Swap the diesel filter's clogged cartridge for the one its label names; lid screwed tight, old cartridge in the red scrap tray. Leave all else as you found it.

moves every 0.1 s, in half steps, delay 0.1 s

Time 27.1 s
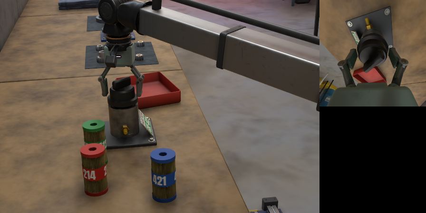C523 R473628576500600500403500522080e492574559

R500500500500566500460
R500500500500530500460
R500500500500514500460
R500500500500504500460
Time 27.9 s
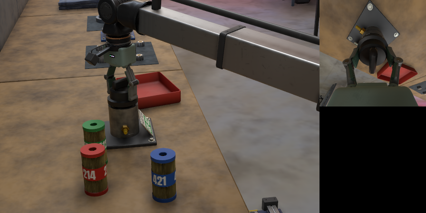C523 R473628576500600500422500562066e492574559

R500500500500348500500
R500500500500342500500
R500500500500340500500
R500500500500340500500
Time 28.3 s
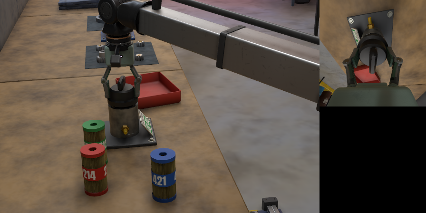C523 R473628576500600500401500488066e492574559

R500500500500340500500
R500500500500340500500
R500500500500340500500
R500500500500340500500
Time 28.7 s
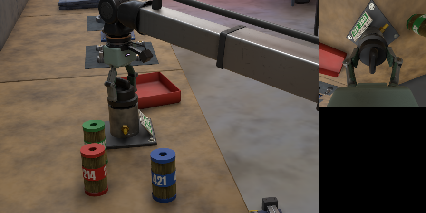C523 R473628576500600500448500415066e492574559

R499500498500340500500
R499500498500340500500
R499498498500340500500
R499498498500340500500
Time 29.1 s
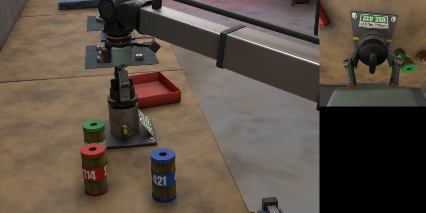C523 R473628576500600500534500406066e492573559

R499498498500340500500
R499496498500340500500
R499496498500340500500
R500494497500340500500
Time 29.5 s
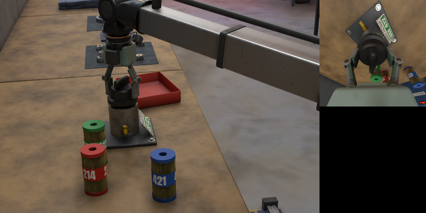C523 R473627576500600500595500467066e492573560

R500494497500348500500
R500494497500388500500
hold
hold
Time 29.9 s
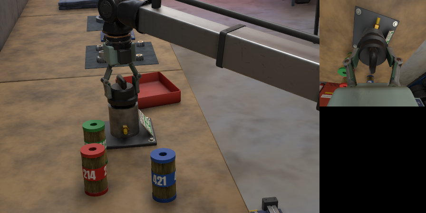C523 R473627576500600500588500548066e492573559

R500500500500492500500
hold
hold
hold
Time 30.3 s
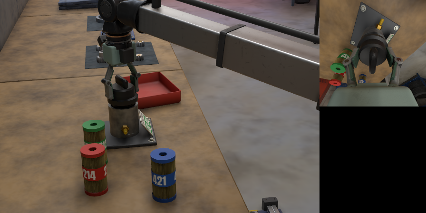C523 R473627576500600500582500557066e492573559

R500488500
R500474500
R500448500
R503432497
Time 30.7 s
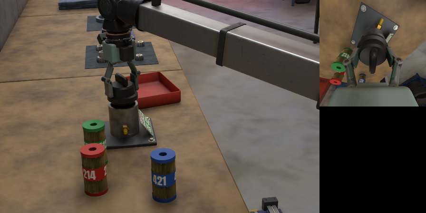C523 R473624576500600500582500557066e492571559

R512428483
R527440463500498500500
R546466437
R564490414500496500500
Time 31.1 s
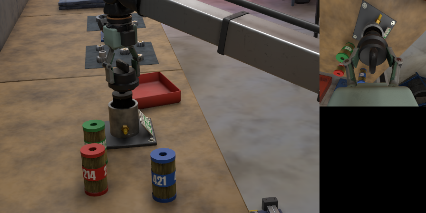C523 R476614572500600500582500558066e493562557

R576514397500496500500
R580532389500494500500
R579550392500494500500
R576568397
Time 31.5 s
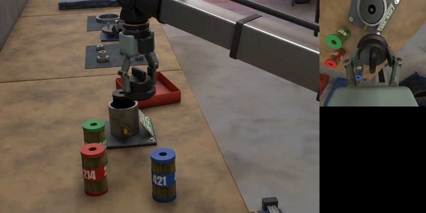C523 R487616556500600500580500560066e505563542

R565590411499496498500
R553608426
R540618447500496500500
R526620466
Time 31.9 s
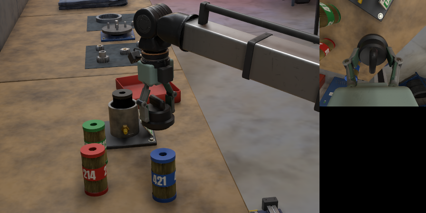C523 R498631542500600500579500561066e516575527

R515602480
R505580491
R502556496
R502538499
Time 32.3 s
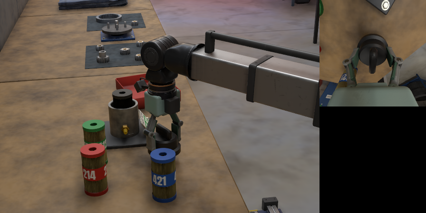C523 R500647538500600500578500562066e520590523

R502522499
hold
hold
hold
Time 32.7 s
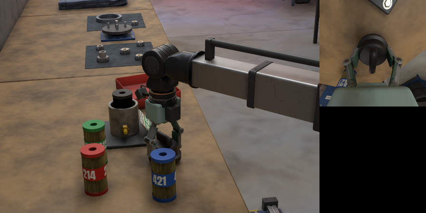C523 R500651538500600500578500562066e520594523

R500502500500500500530
hold
hold
hold
hold
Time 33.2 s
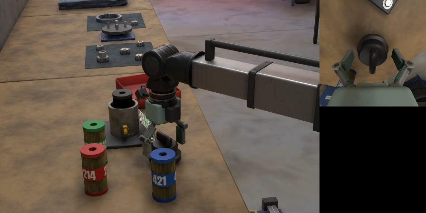C523 R500651538500600500578500562096e520595523

hold
R500492500
R500482500
R500464503
R497446505
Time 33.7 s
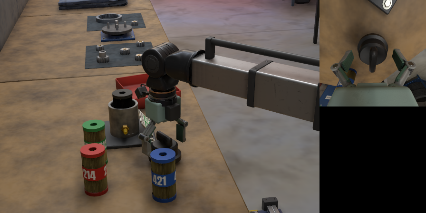C523 R500649538500600500578500562096e520594523

R485430520504502502500
R467420542511504507500
R451418566517508512500
R437418587523508515500
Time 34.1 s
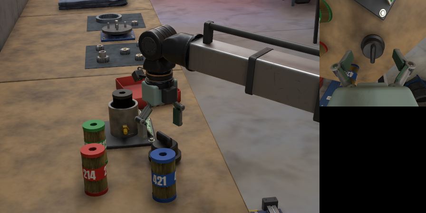C523 R497638542498600504579499561096e519585524

R427422598525510518500
R424424603526510520500
R424432600525510518500
R431438592524508517500
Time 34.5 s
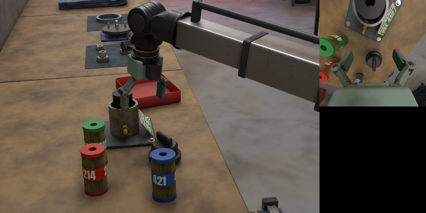C523 R486626558489598517582499557096e513575531

R443448575520506515500
R460462556514506511500
R474476534511504507500
hold
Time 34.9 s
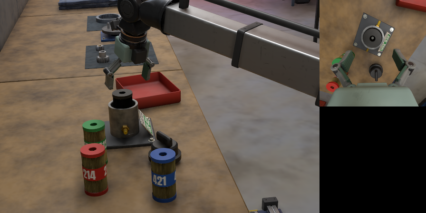C523 R477618570483595528585500553096e507568538

R495496507504500502500
hold
R500500500
hold
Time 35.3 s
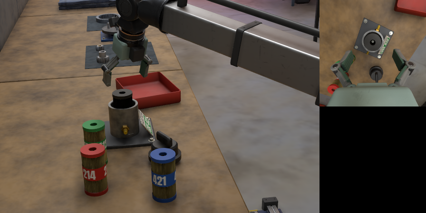C523 R476617571482594530585500553096e506567539

hold
R498508504
R497518505
R493538513
R488554517
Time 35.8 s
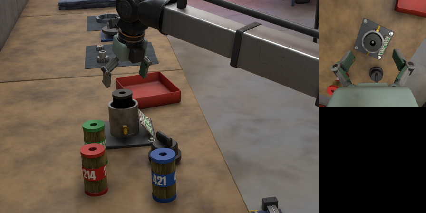C523 R476618572482594530585500553096e505568539

R488558520
R488554517
R491542515
R493534511
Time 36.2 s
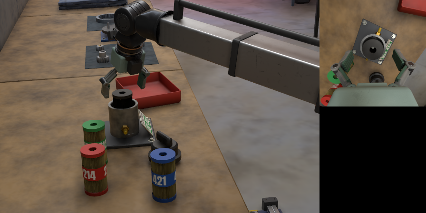C523 R474627575482594530585500553096e504576542

hold
R500510503
hold
R500502500500500500460
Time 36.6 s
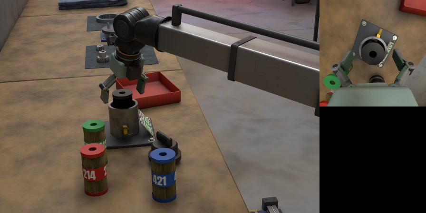C523 R473630576482594530585500553096e503579543

R500500500500500500460
R500500500500500500460
R500500500500500500460
R500500500500500500460
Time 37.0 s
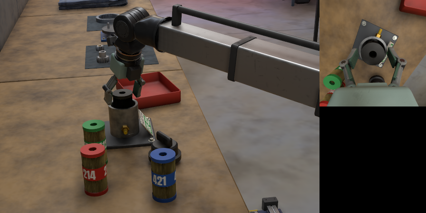C523 R473631576482594530585500553062e503580543

R500500500500500500460
R500500500498500501460
R500500500500500500490
R500500500500500500490
R500500500500500500490
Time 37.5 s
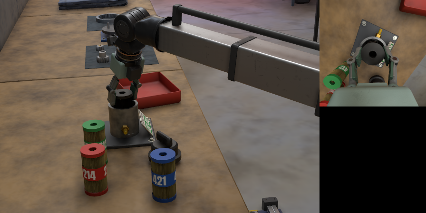C523 R473631576482594530585500553053e503580543

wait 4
R500490500
R500476500
R500448500
R500422500
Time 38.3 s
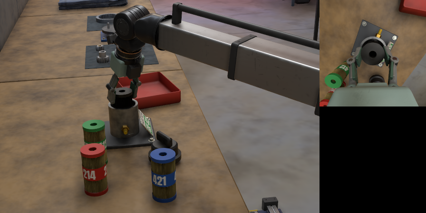C523 R473629576481594529585500553053e503579543

R500394500
R500378503
R502370512500502500500
R506376526
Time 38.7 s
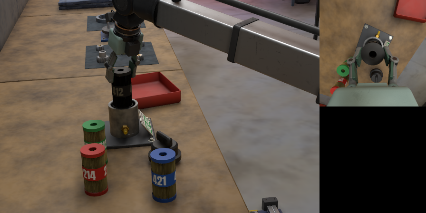C523 R473612576481594529585500553053e503566543

R511398548500504500500
R514424571500506500500
R520458597500510500500
R522486616500512500500
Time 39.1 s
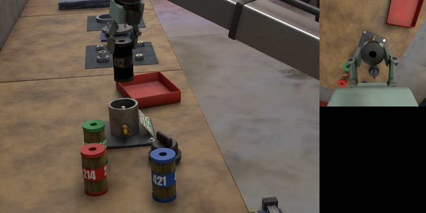C523 R475596584482594530586500551053e503550549

R525512629500514500500
R525530632500514500500
R525544632500512500500
R526550631502512499500
